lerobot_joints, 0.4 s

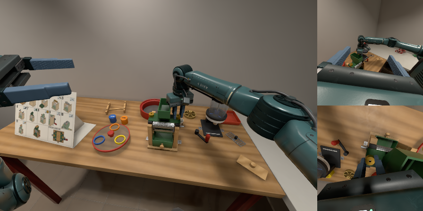R joints 90 2 -86 47 -93 93 -161, 584 -18 1071, 0 0 -100, -44 90 0, 25. L joints 32 37 36 137 -74 87 -5, 328 232 1353, 55 -83 -7, -83 -54 -12, 110. Torso joints 489. Base. Camera 117 12 1436, 82 11 -56, 14 -99 0
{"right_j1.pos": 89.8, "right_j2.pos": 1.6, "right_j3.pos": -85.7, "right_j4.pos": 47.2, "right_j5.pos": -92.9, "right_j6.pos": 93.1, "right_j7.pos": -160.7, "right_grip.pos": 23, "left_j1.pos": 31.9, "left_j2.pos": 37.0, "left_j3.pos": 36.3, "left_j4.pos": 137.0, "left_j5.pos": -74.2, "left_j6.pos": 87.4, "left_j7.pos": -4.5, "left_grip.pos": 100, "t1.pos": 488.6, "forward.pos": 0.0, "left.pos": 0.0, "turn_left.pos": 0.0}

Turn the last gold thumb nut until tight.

{"right_j1.pos": 89.6, "right_j2.pos": 1.7, "right_j3.pos": -85.4, "right_j4.pos": 47.4, "right_j5.pos": -93.2, "right_j6.pos": 93.1, "right_j7.pos": -117.2, "right_grip.pos": 12, "left_j1.pos": 31.9, "left_j2.pos": 37.0, "left_j3.pos": 36.3, "left_j4.pos": 137.0, "left_j5.pos": -74.2, "left_j6.pos": 87.3, "left_j7.pos": -4.5, "left_grip.pos": 100, "t1.pos": 488.6, "forward.pos": 0.0, "left.pos": 0.0, "turn_left.pos": 0.0}
